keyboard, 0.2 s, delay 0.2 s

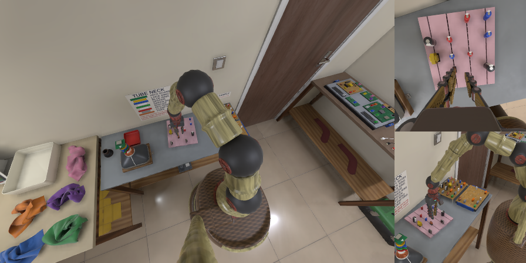R -132 904 494, 1 100 1, 100 -1 10, 25. Camera 1001, 0 88 48, 100 0 0

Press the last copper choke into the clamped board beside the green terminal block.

> a1 f7
